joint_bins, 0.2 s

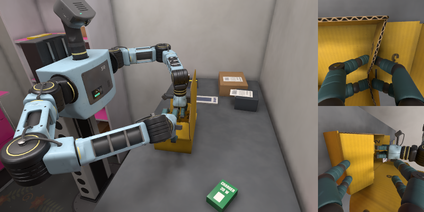R joints 81 59 -86 102 -43 56 112, 465 -88 914, -4 84 -53, -3 53 84, 84, tips 18 -48 132, 19 52 131, -19 52 131, -19 -48 132. L joints 90 38 -97 104 87 -83 -24, 456 121 808, 1 0 -100, -1 100 0, 0, tips 18 4 129, 19 -9 126, -19 -7 105, -19 7 105. Torso joints 582. Base. Camera 622 -659 1342, -29 82 -50, 95 30 -7

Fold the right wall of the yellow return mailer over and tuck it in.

125 130 130 127 133 129 123 178 128 129 127 128 120 124 128 120 125 128 137 122 128 128 128 128 128 128 128 0 128 128 128 128 128 128 128 128 128 128 128 128 128 128 128 128
